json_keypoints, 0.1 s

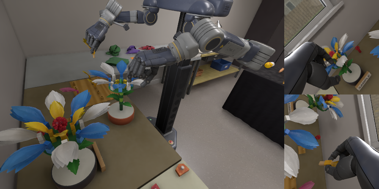R 548 -21 386, 30 -29 -91, 70 71 1, 2, tips 15 36 124, 16 60 125, 7 45 64, -10 43 57, -22 42 52. L 523 379 405, 31 -15 -94, -84 41 -35, 19, tips 15 -23 125, 15 -71 126, 7 -44 75, -10 -40 66, -21 -39 59. Base. Camera 737 711 625, -48 -67 -57, -84 53 9
{"right": {"points": [512.3, 12.8, 495.0, 540.6, -29.1, 385.6, 555.9, -13.7, 385.8], "thumb": [15.0, 35.5, 124.1], "index": [15.6, 59.9, 125.4], "middle": [6.9, 44.7, 63.6], "ring": [-10.3, 42.7, 57.0], "little": [-22.2, 41.8, 51.9]}, "left": {"points": [485.5, 397.0, 517.7, 506.3, 386.8, 398.3, 539.4, 370.8, 411.9], "thumb": [15.4, -23.0, 124.8], "index": [15.2, -70.6, 125.8], "middle": [6.6, -43.8, 74.5], "ring": [-9.7, -40.5, 65.8], "little": [-21.1, -39.0, 59.2]}, "base": [0.0, 0.0, 0.000]}

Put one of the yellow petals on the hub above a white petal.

{"right": {"points": [492.1, 46.1, 503.8, 516.7, 2.0, 394.4, 532.1, 14.7, 394.6], "thumb": [15.9, 43.2, 121.8], "index": [16.6, 52.0, 123.2], "middle": [6.9, 44.7, 63.8], "ring": [-10.1, 42.4, 56.1], "little": [-21.3, 41.2, 51.3]}, "left": {"points": [485.5, 397.3, 517.5, 506.5, 387.0, 398.2, 539.2, 371.2, 411.5], "thumb": [15.4, -23.1, 124.8], "index": [15.2, -70.4, 125.8], "middle": [6.6, -43.9, 74.6], "ring": [-9.8, -40.5, 65.9], "little": [-20.9, -39.0, 59.2]}, "base": [0.0, -0.1, 0.000]}
